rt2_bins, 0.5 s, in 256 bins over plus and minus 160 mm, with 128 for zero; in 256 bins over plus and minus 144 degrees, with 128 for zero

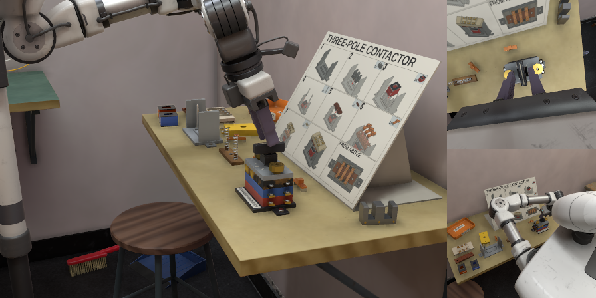R 478 -471 122, 33 -13 -94, -36 -93 0, 29. Base. Camera -180 -1173 424, 59 74 -32, 78 -62 0

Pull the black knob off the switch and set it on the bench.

0 128 128 124 128 128 128 188 128 128 128
